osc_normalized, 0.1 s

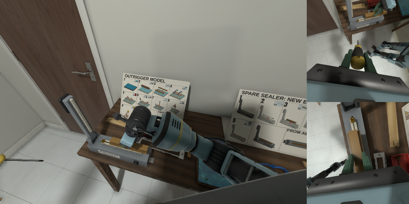R 436 56 124, 17 36 -91, 90 -43 0, 25. L 316 390 352, 27 -39 -88, -82 -57 0, 33. Base. Head -10 41. Camera 108 -15 642, 74 -14 -66, -18 -98 0

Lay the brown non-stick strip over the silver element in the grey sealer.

[0.038, 0.068, -0.036, 0.000, 0.000, 0.000, 1.00, 0.000, 0.000, 0.000, 0.000, 0.000, 0.000, 1.00, 0.000, 0.000, 0.000, 0.000, 0.000]
